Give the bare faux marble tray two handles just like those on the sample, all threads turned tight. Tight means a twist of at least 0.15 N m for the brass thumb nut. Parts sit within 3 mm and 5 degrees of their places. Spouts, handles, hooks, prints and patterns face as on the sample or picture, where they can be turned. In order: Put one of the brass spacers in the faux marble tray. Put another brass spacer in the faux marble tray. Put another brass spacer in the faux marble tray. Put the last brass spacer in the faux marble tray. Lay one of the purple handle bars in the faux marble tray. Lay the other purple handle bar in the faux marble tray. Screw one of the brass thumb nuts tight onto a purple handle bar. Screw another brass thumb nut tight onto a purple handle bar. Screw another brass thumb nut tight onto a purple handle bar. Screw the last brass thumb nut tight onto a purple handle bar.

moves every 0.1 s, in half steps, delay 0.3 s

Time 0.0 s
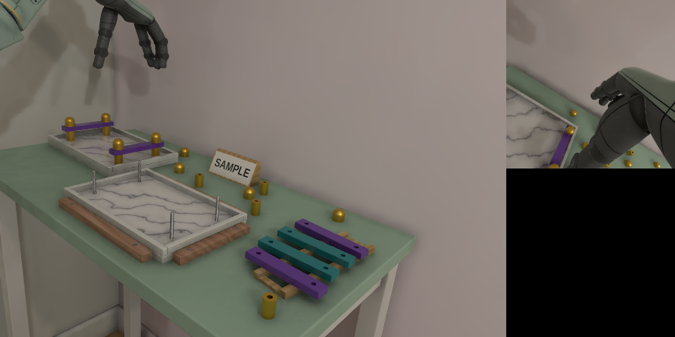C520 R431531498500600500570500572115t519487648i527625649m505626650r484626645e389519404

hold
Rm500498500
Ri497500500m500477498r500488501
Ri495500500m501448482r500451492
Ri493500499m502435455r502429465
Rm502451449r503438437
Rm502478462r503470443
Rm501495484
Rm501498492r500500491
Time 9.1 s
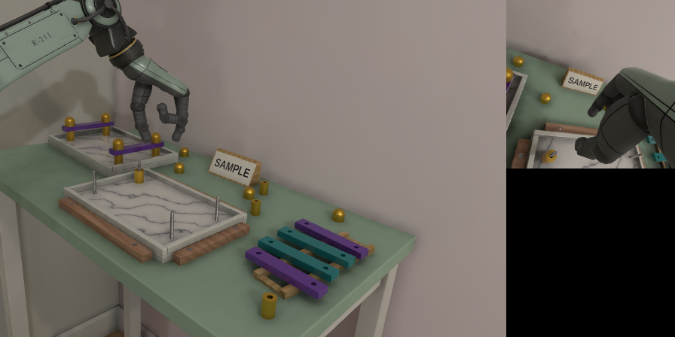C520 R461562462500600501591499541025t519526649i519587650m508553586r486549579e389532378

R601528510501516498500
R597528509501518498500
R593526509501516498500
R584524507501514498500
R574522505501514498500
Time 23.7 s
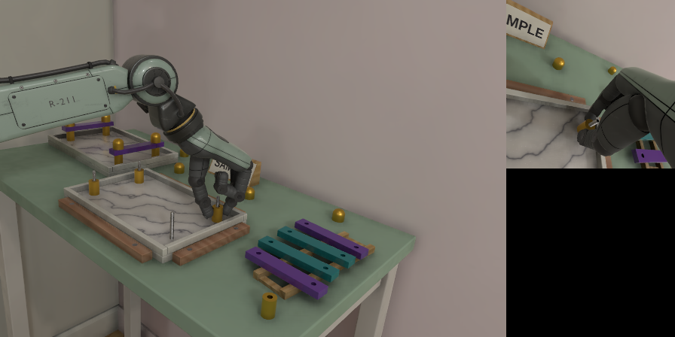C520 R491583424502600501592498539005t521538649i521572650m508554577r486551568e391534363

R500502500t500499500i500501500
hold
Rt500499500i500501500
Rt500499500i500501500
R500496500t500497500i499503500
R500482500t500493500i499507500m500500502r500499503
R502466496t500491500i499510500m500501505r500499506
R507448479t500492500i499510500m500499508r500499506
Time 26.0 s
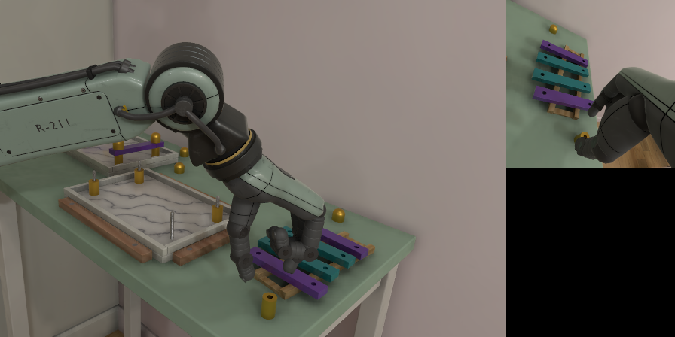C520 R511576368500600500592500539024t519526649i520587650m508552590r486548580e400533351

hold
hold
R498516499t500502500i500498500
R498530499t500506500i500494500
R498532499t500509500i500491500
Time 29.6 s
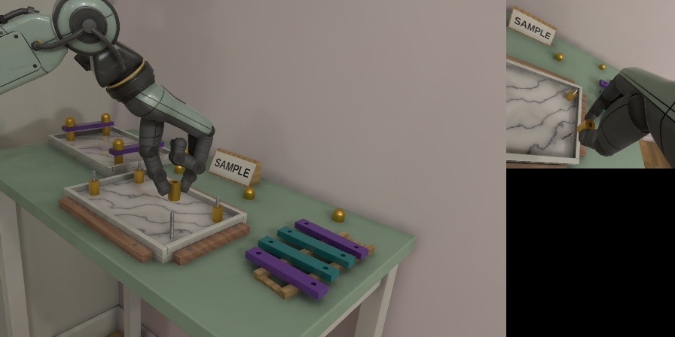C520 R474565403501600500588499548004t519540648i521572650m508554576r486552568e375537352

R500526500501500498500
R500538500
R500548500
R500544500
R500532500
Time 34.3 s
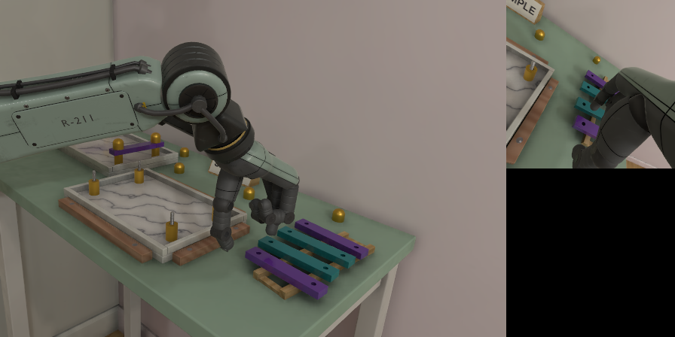C520 R507577390500600500574500567040t520516642i520599648m508552589r486548580e401532355

R516504494t501504496i500500499
R504500500t500505498i499500504m500500499r500500499
Rt500499499i501499498m500501500r500501500
Rt499498502i500499499r500501500
Rt500499502i501498498m500500499r500500499
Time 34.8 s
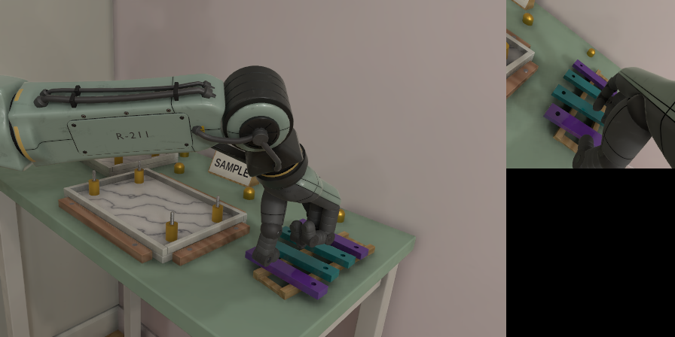C520 R519581385499600500569500573028t522524629i521591633m508552589r486548580e416526353

Rt501500500i500500499m500500501r500499500
R497504501t501503499i501496498
R497506501m500500501r500500501
R500506500t500504499i500496499
R502506501t500505500i500495500
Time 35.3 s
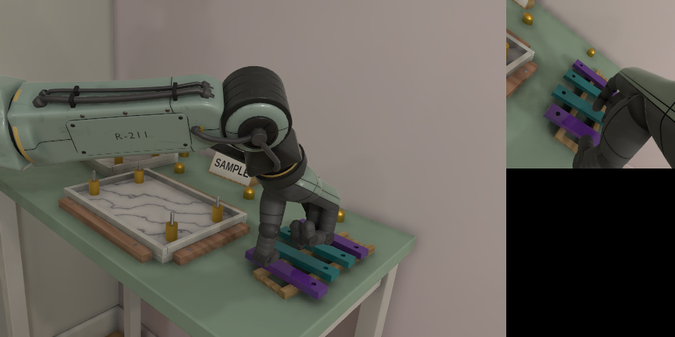C520 R519581385500600500569500573028t522524630i522589631m508553589r486548579e416526353

R502506501t500504500i500495500
R500506500t500503500
R498508499t500502500
R497514501t500499499i500498499m500500499r500500499
R499520502t500502499i500496499m500500496r500500497
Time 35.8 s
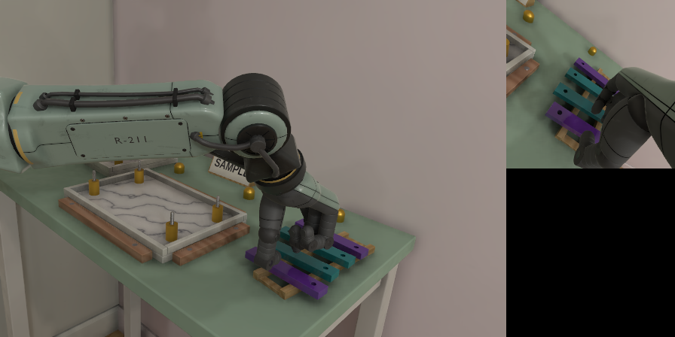C520 R519583385500600500569500573018t522530629i523582630m508553590r486548580e416526353

R500520500t500501500i500501500m500500501r501500500
R501512498t500501500i500499500m500500501r500500501
Ri500502501
R500500500
Ri500502501
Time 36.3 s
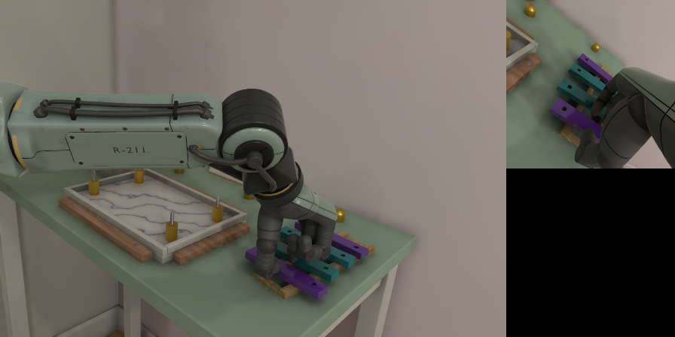C520 R518588385500600500569500573015t522532628i523580630m508552588r487548578e416526353

Rt500502500i500499500
Rt500505500i500495500
R500504500
Ri500495500
Rt500502500i500496500
Ri500496500
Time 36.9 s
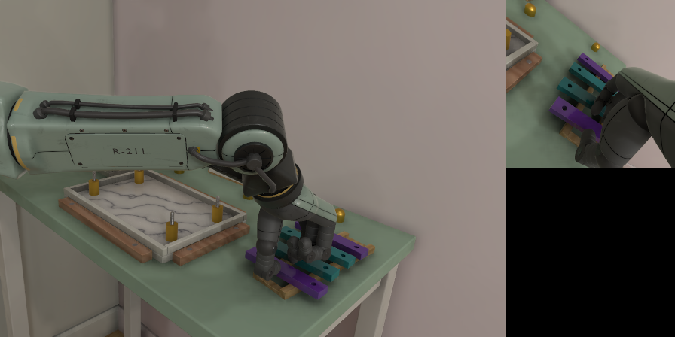C520 R518588385500600500569500573014t522533628i523579630m508552589r486548580e416526353

Ri500498500
Rt500500499i500499499r500500499
Rt501502498i501497498m500500497r500500497
Rt501503498i501496498m500500496r500500496
Rt501505498i501495498
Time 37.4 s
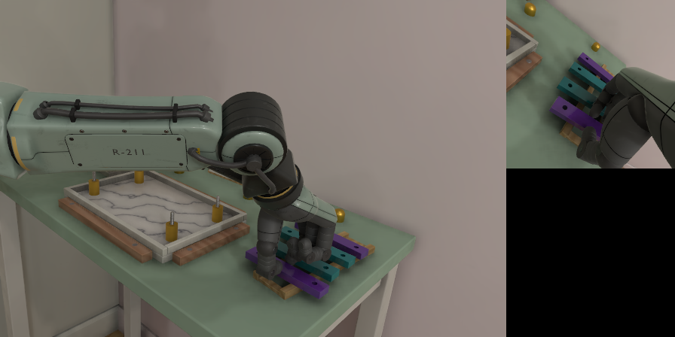C520 R518588385500600500569500573008t522536629i524574631m508552589r486548580e416526353

Rm500500496r500500497
Rm500500496r500500497
Rm500500496r500500497
Rm500500496r500501497
Rm500500496r500501497
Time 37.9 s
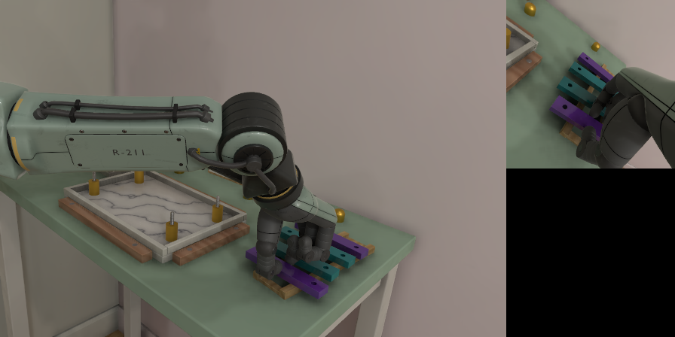C520 R518588385500600500569500573008t523536628i524574630m508553585r486549576e416526353

R499498502
R499488502m500500497r500501497
R502476501
R500466500m500501498r500501498
R500464500
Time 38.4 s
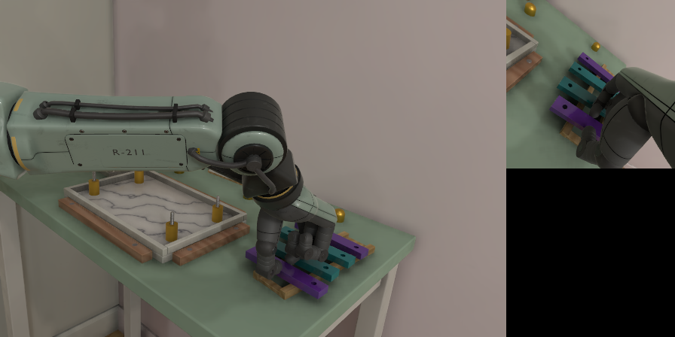C520 R518588385500600500569500573008t523536628i524574630m508553579r486550571e416526353

R500478500m500501499r500501499
hold
hold
R496498505500504500500
R490496508500512500500
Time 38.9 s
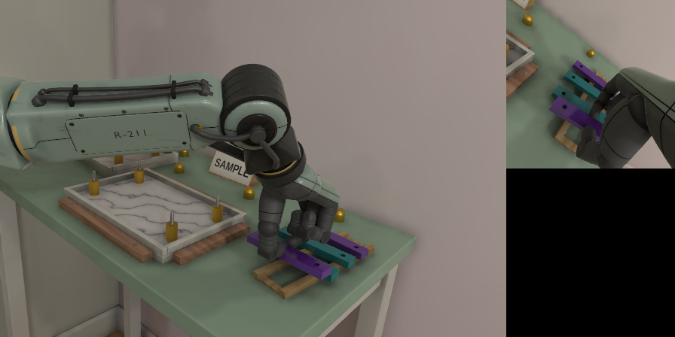C520 R518581385500600500569500573008t523536628i524574630m508554576r486551568e416526353

R482494511500520500500
R477492516500528500500
R475492522500532500500
R472492523500534500500
R472492523498534499500
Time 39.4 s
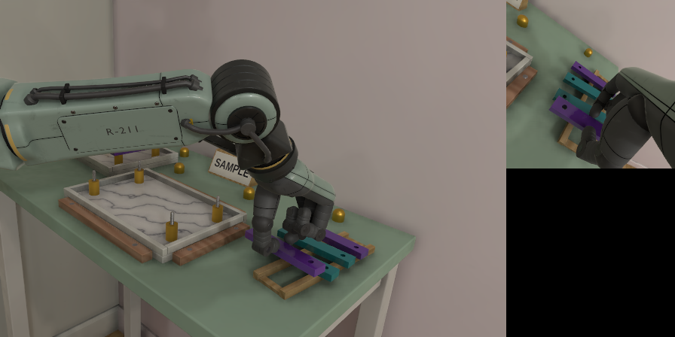C520 R516580387500600500575500566008t523536628i524574630m508554576r486551568e412528354

R473492521498534499500
R473492521500534500500
R472492523500534500500
R472492523500534500500
R472492523500534500500
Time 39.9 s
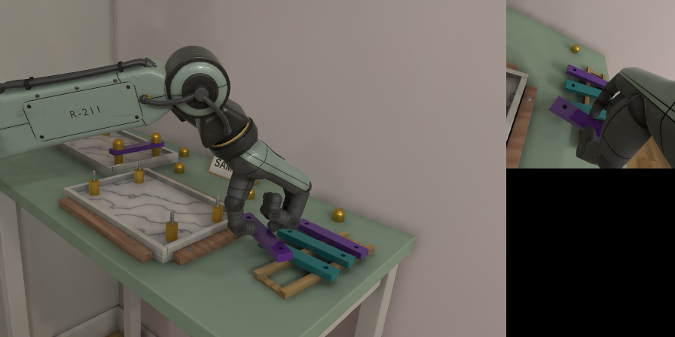C520 R509578393500600499592500539008t523536628i524574630m508554576r486551568e400532357

R472492523500534500500
R473492521500534500500
R473492521499534502500
R472492523500534500500
R472492523500534500500
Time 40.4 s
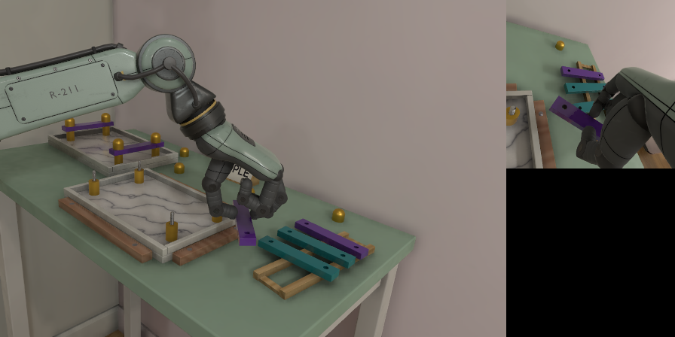C520 R501575399500600500600500507008t523536628i524574630m508554576r486551568e393534360

R470492522499534502500
R472492523499534502500
R473492521500534500500
R475492522500534500500
R474492523499534502500
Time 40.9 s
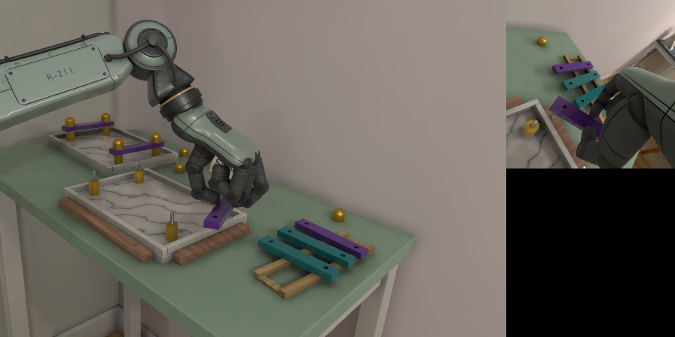C520 R494573405500600500597500474008t523536628i524574630m508554576r486551568e392534364

R475492522499532502500
R477492518499528502500
R483496514501522503500
R490496508502514501500
R496498505500506500500
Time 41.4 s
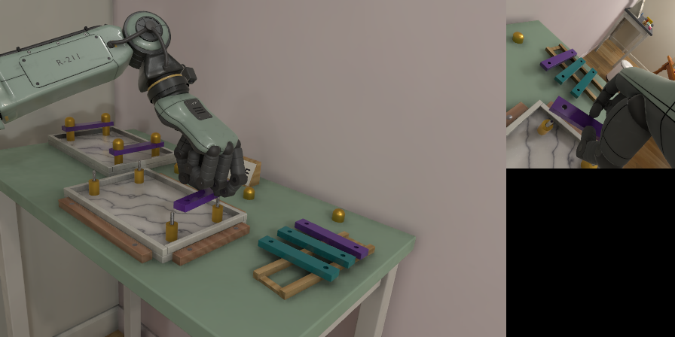C520 R486571411501600500583499444008t523536628i524574630m508554576r486551568e394532370

R497500501
R500500500499500502500
hold
R500502500
R497512503501500498500
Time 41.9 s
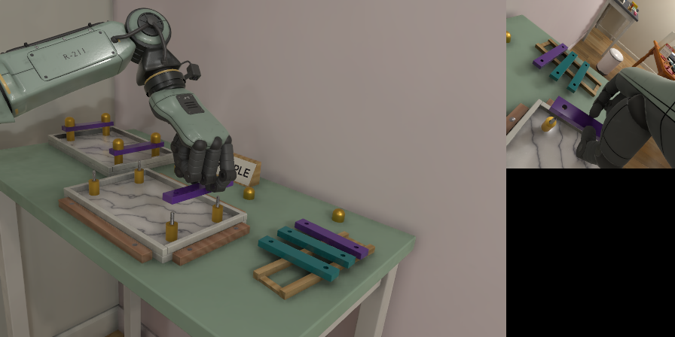C520 R484570413501600500576500435008t523536628i524574630m508554576r486551568e395531373

R491522505501500494500
R492524503
R495522502502500496500
R499518502
R500514500
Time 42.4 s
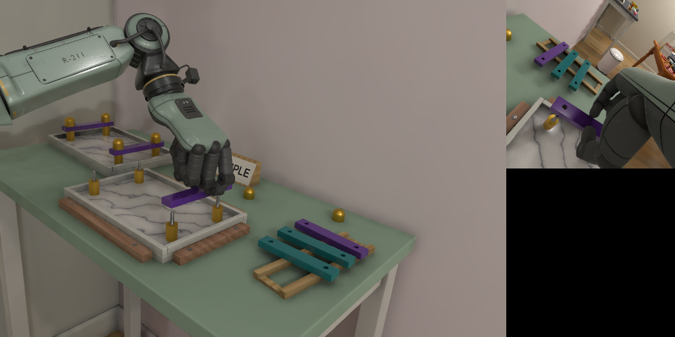C520 R483573413502600500576498435008t523536628i524574630m508554576r486551568e394532373

R500506500
hold
R500500500
hold
R500502500
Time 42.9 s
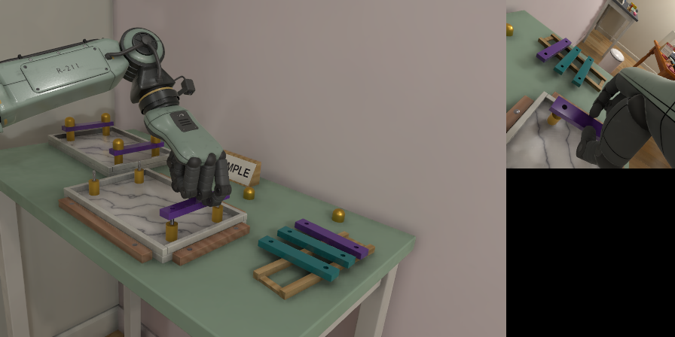C520 R482577414503600500576498434008t523536628i524574630m508554576r486551568e392532372

R500508500
R500516500
R498518499
R500516500
R500508500
hold
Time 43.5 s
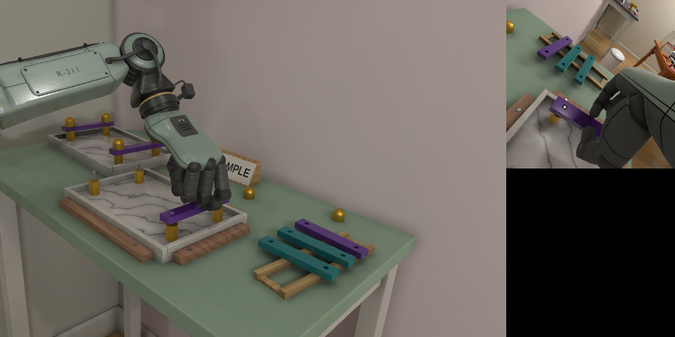C520 R482579414503600500576498435008t523536628i524574630m508554576r486551568e392532372

hold
R500502500t499503499i500496499
R500504500t500501500i500499500
Rt500499500i500501500
hold
R500502500t500498500
R500498500i500502500
R506484501t500496500i499504500
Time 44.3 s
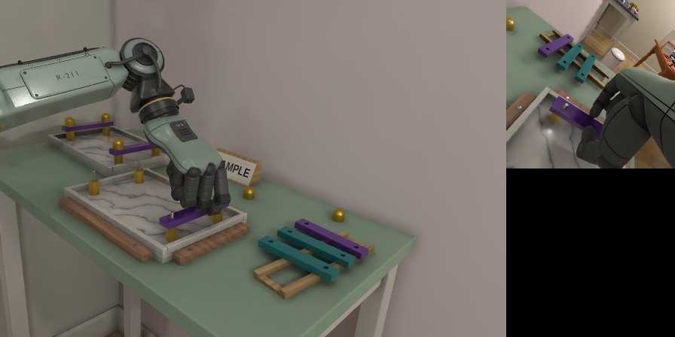C520 R482581414504600501576498434009t523536628i524574630m508554576r486551568e392532371

R515472500498498499500t500493501i499508500m500499504r500499503
R526472501498488499500t500491501i499510500m500500507r500498507
R533480500500478500500t500491501i499510500m500500507r500497508
R540492498500470500500t499496500m500500507r500498508
R545500498500466500500m500499506
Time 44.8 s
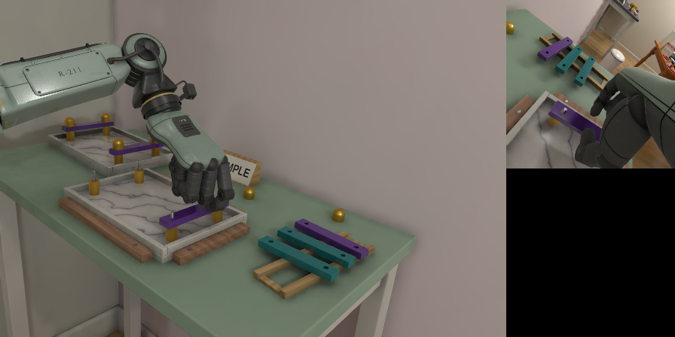C520 R484578414504600500576497435015t523532628i523579630m508554576r486551568e393532372

R545504498500464500500m500499506r500500503
R546504501500464500500r500500502
R546504501500464500500
R547504499500464500500
R547506499500464500500
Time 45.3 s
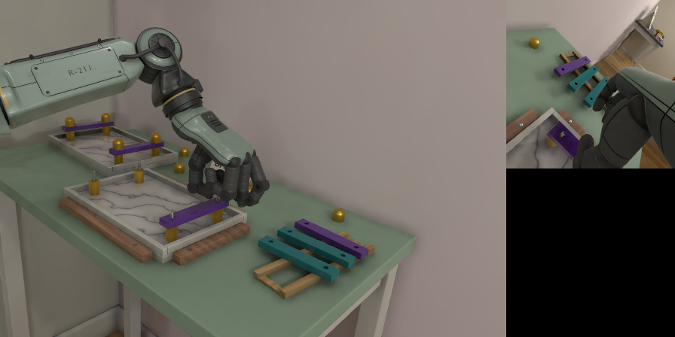C520 R495576413503600500591498459027t522524629i522589630m508552588r487548578e396532370

R546506501500464500500
R546504501501466498500
R547506499501466498500
R547506499500464500500
R546504501500464500500
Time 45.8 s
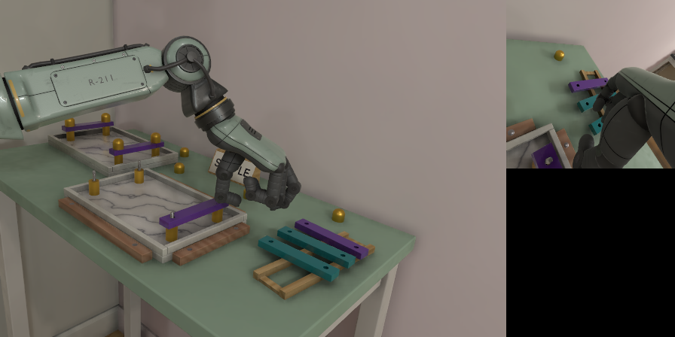C520 R508577413501600500600499492027t522524629i522589630m508552589r487548580e402530369

R546504501500464500500
R547506499500464500500
R547506499502466501500
R547504499502466501500
R547504499500464500500
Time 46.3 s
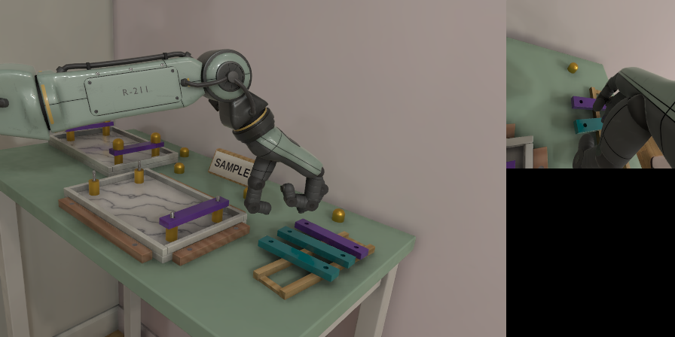C520 R520579414501600500597500526027t522524629i522589630m508552589r486548580e413526368

R547504499501464498500
R542504499501468498500
R538504499500470500500
R529502500500478500500
R520500500500486500500
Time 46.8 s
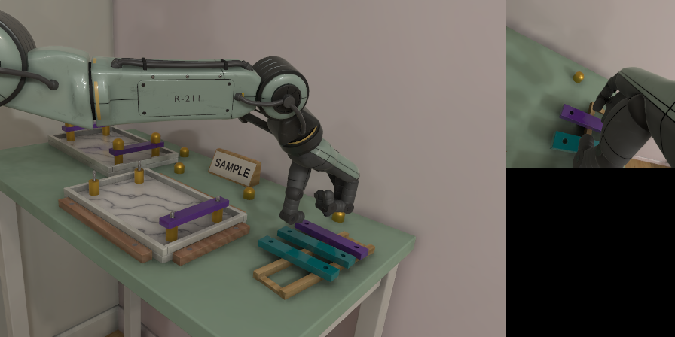C520 R533581413500600500582500557027t522524629i522589630m508552589r486548580e429516368

hold
hold
hold
hold
R502514501t501502500i500498500
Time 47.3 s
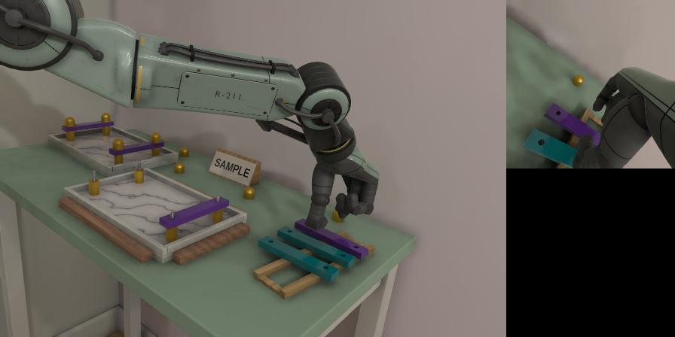C520 R540581413500600499570500571027t522524629i522589630m508552589r486548580e441506368

R504526502t501503500
R501528503t500503499m500500499r500500499
R499526502t500501500i500499500m500500501r500501500
R500516500m500500501
Rt500501499i500497499m500500499r500500499
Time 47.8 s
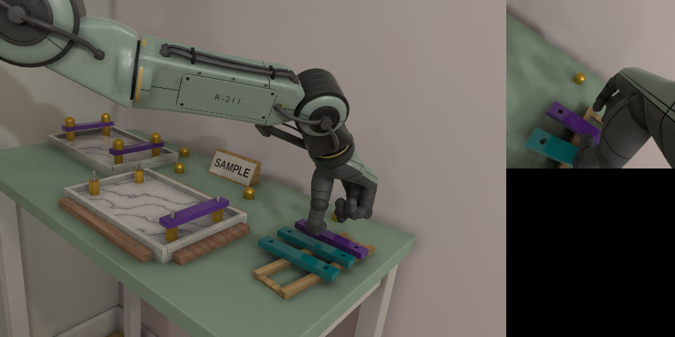C520 R540584413500600499571500571025t522526629i522587630m508552589r486548580e442505368

Rt501504499i501495499m500499496r500500496
Rt501505499i501495499
Rt500503500i500497500m500500496r500500496
R497502501t500500501i500499501m500501503r500500503
Rt499501501i500497501
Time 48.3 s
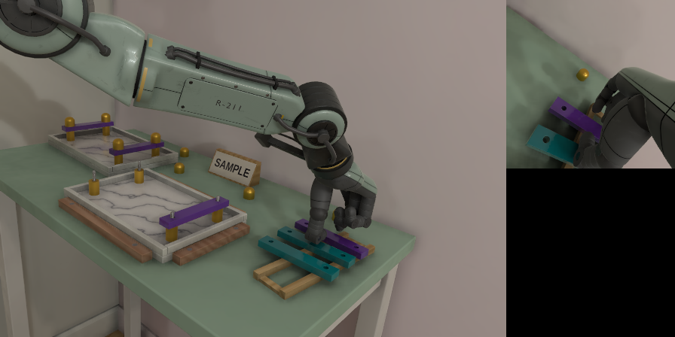C520 R541588413500600500571500571021t522528628i523584630m508552588r487549578e444503369

R498502499t499502501i500496501
Rt500504500i501496500r500500502
Rt500504500i501495500
Ri501495500
Rt500502500i500495500
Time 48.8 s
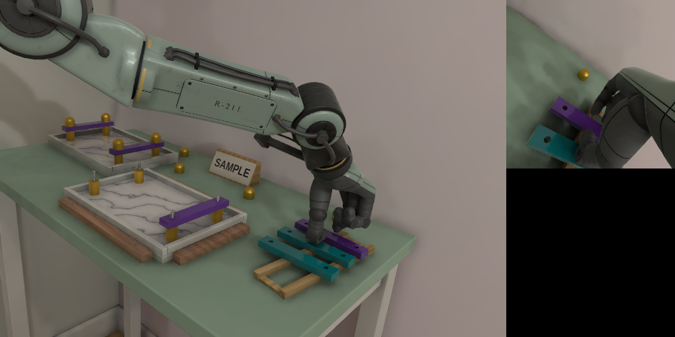C520 R540588414500600499571500571015t522532629i523579630m508552589r486549579e443503369

Rt500502500i500495500
Rt500499500i500499500
Rt500501499i500498499m500500498r500500498
Rt501503498i501497498m500499496r500500496
Rt500503499
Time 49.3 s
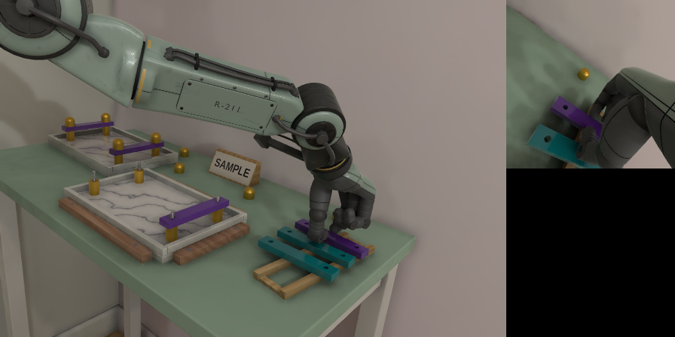C520 R540588413500600499571500571008t522536629i524573631m508553589r487549580e443503369

Rt500504498i501495498m500500496r500500496
Rt500504498m500500496r500500497
Rt500505498i501494498m500500496r500500497
R499498502m500500496r500501497
R495484502
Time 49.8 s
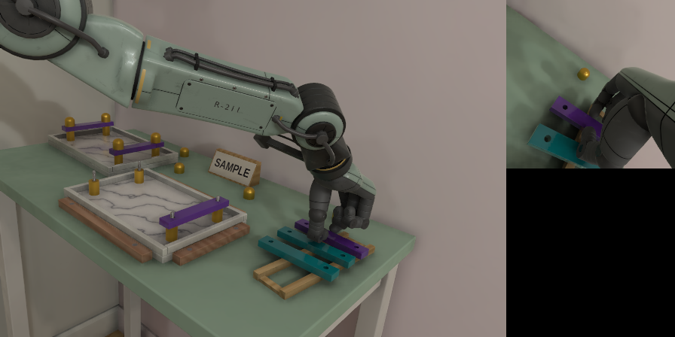C520 R540588413500600500571500571008t522536629i524573631m508552585r487549575e443503369

R489466504500498500500m500500496r500501497
R478454510500496500500
R466450513500494500500m500501497r500501497
R456456515500488500500
R446468522502476501500
